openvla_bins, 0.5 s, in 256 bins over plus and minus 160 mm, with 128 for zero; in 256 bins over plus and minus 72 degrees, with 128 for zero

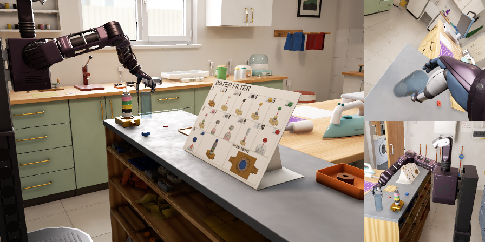R -193 -159 1783, 1 97 24, 94 -9 32, 65, tips 12 0 105, 20 77 105, 5 78 105, -8 34 55, -18 32 50. Base. Camera 419, -1 -97 -24

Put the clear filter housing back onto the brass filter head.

128 136 130 128 128 128 119 129 138 128 128 123 128 128 123 127 128 128 127 128 128 128 128 128 128
